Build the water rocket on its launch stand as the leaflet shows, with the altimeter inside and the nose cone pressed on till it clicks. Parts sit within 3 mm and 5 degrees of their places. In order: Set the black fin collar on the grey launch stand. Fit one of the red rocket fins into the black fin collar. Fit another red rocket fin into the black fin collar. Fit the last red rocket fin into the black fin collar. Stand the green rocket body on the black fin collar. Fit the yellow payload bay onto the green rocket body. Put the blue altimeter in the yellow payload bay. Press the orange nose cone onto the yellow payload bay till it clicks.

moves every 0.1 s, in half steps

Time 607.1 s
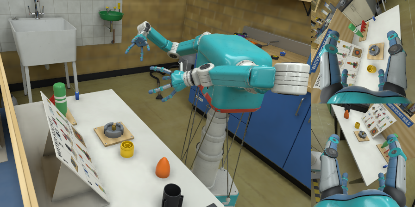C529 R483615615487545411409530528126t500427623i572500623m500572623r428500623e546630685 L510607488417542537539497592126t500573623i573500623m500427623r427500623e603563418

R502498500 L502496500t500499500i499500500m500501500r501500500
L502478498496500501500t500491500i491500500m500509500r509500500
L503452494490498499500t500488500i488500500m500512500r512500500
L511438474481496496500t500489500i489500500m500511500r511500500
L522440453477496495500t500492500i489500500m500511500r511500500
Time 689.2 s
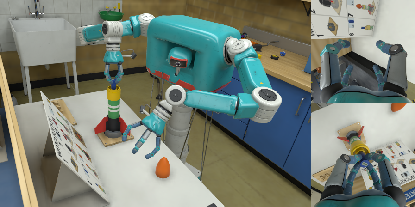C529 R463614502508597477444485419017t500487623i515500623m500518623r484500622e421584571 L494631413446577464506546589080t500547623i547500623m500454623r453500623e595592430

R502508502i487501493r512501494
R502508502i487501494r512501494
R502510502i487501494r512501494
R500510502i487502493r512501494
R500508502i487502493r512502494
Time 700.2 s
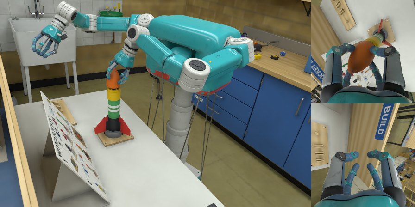C529 R381595516455576453412454511031t500478623i522500623m500523623r478500623e415579608 L464608500461592504563524574050t500529622i533500622m500467622r470500622e538579452

Li483496495m505517495r508495498
Li483496495m505518495r508495498
Li483496495m505517495r508495498
Li483496495m505517495r508495498
Li483495495m505517495r508495498
Li483495495m505517495r508495498
Li483495495m505517495r508495498
Lt501495499i483495495m505517495r508495498
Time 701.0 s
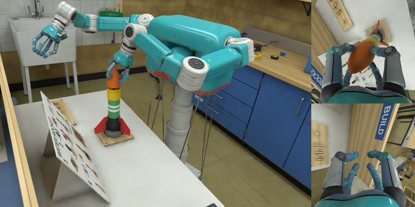C529 R381595516455576453412454511031t500478623i522500623m500523623r478500623e415579608 L464608500463593505564522574050t500530622i533500622m500467623r470500622e537579453

Li483495495m506517495r507495498
L502500502i483495495m506517495r507495498
L502504502500500498500i483495495m506517495r507495498
L502508500i483495495m506517495r507495498
L502506502i483495495m506517495r507495498
L502504502i483495495m506517495r507495498
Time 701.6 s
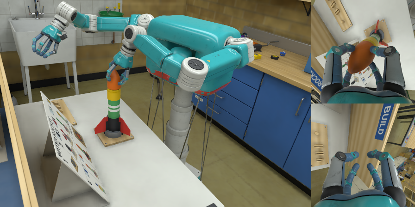C529 R381595516455576453412454511031t500478623i522500623m500523623r478500623e415579608 L465610500464593505564521574050t500530622i533500622m500467623r470500622e537579453

L500506502i482495495m506517495r507495498
L500508502i482495495m506517495r507494498
L502508502i483495495m506517495r507494498
L502508502i483495495m506517495r507494498
L502508500i483495495m506517495r507494498
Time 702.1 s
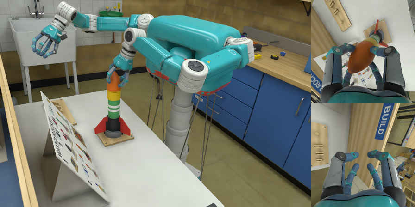C529 R381595516455576453412454511031t500478623i522500623m500523623r478500623e415579608 L465613500464593505564521574050t500530622i533500622m500467623r469500622e538581453

L502506502i483495494m506517494r507494497
L502504502i482495494m506518494r508494498
L500506502i483495494m506516495r507494498
L500496502i484495494m506516495r507494498
L502496500i484495494m506516495r507494498
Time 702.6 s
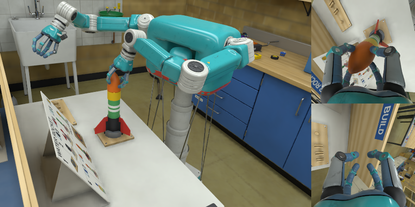C529 R382595516455576453412454511031t500478623i522500623m500523623r478500623e415579608 L465613500464593504564521574049t500530622i533500622m500467622r469500622e538581453

Li483495494m506516495r508494498
Li483495494m506516495r508494498
Li483495494m506516495r508494498
Li483495494m506516495r507494498
L500500502i483495494m506516495r507494498
L500504502i483495494m506516495r507494498
L502510502i483495495m506516495r508494498
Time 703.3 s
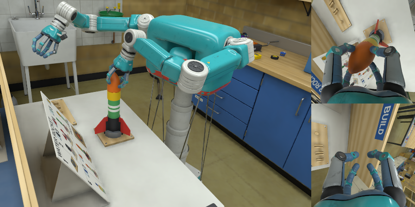C529 R381595516455576453412454511031t500478623i522500623m500523623r478500623e415579608 L464613500464593504564521574049t500530622i533500622m500467622r469500622e538581453

L502514502i484495495m506516495r507494498
L502516500500500498500i484495495m506516495r507494498
L502518500i484495496m506516496r507494499
L502520500i484495495m506516496r507494499
Lt500492497i484500496r513500496
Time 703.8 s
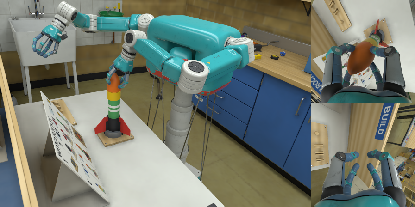C529 R382595517455576453412454511031t500478623i522500623m500523623r478500623e415579608 L464614500463593504564522574049t500529622i533500622m500467622r470500622e538582453

hold
hold
Rt500495500i505500500m500505500r495500500 L502510500t500495499i489500498m500511498r509500498
Rt500486500i513500500m500513500r486500500 L502504500t500499500i496500500m500504500r502500500
Rt500479500i521500500m500521500r479500500 L500504500t500501500i501500500m500499500r499500500
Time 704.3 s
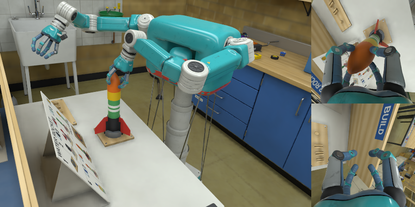C529 R381595516455576453412454511047t500469624i529500623m500530623r470500623e415579608 L465614500464593504564522574050t500529622i534500622m500466622r470500622e538581453

Rt500475500i526500500m500526500r474500500 L500504500t500502500i502500500m500498500r498500500
Lt500503500i503500500m500497500r497500500
L502496502t500505500i504500500m500496500r495500500
L502470502t500515500i514500500m500487500r486500501
L504440499t500522501i520500501m500480501r478500502
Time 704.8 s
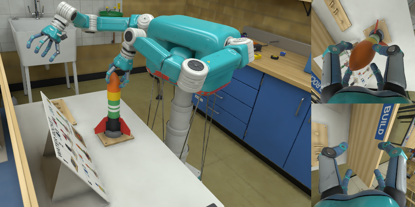C529 R381595516455576453412454511091t500448623i552500623m500552623r448500623e415579608 L465611500464593504564521574070t500540622i543500623m500457623r460500622e538580453

L519422487t500527501i526500501m500474501r473500502
Rr499500500 L539420475t500521500i519500500m500480500r478500500
L567446457m500489499
L589476444r494500499e571510440
L599494441t500502500m500499500
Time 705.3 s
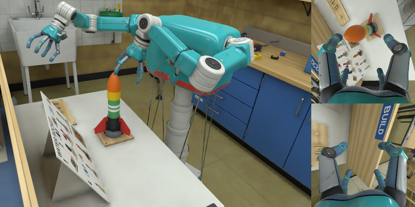C529 R381595516455576453412454510091t500448623i552500623m500552623r447500623e415579608 L481597489464593505564521574118t500565623i566500623m500434623r435500623e547574443

L599498443
L596498445
L587498452
L568498463
L547498476
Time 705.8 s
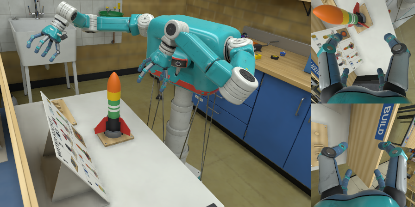C529 R382595516455576453412454510091t500448623i552500623m500552623r447500623e415579608 L503597476464593504564521574119t500566623i566500623m500434623r434500623e571577431

L525498489
hold
hold
hold
hold
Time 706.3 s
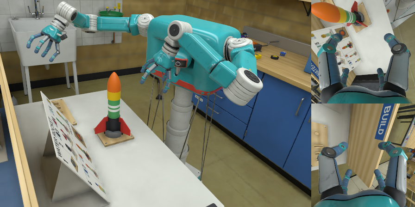C529 R381595516455576453412454511091t500448623i552500623m500552623r447500623e415579608 L505597475464593504564521574119t500566623i566500623m500434623r434500623e574577430

hold
hold
hold
hold
hold
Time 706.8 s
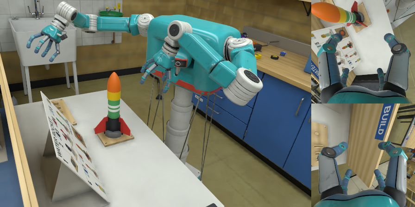C529 R381595516455576453412454511091t500448623i552500623m500552623r447500623e415579608 L505597475464593504564521574119t500566623i566500623m500434623r434500623e574577430

done
